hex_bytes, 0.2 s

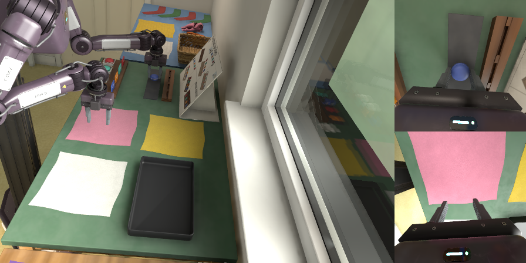R -266 760 967, -1 100 0, 100 1 1, 61. L -101 817 1482, 0 100 0, 100 0 0, 44. Base. Camera 846, 10 61 78, 99 -16 0

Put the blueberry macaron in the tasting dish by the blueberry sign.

80080080080080080071E7FE7FF7178008008009CB800800800
